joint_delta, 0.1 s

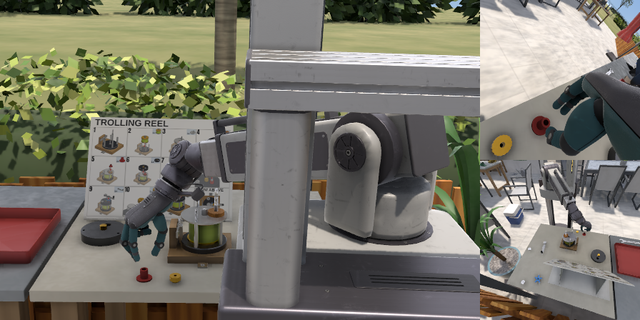R joints -42 73 50 39 -70 -91, 355 433 65, 0 0 -100, -51 86 0, 29, tips 15 26 122, 24 70 123, 6 70 123, -9 31 78, -18 33 70. Torso joints 697. Base. Camera -747 208 621, 96 2 -29, 3 -100 3

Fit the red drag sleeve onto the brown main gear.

R496482506503513487499t500500500i500500500m500500500r500500499l501500499 B500500500
